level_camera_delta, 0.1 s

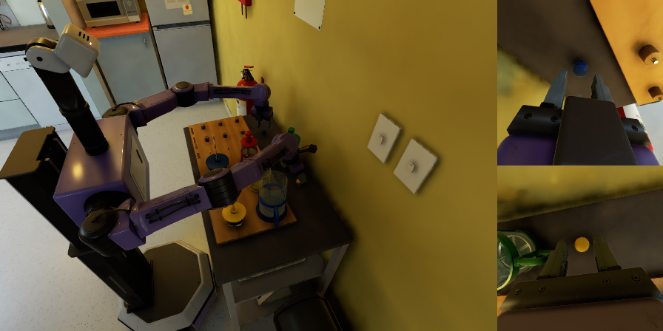R 190 778 724, 39 91 12, 29 0 -96, 44. L 53 778 1077, 8 98 15, -89 0 46, 44. Base. Camera 818, -2 70 71, 100 3 0

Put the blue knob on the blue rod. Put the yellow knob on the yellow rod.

R500517500 L500516500 B500500500
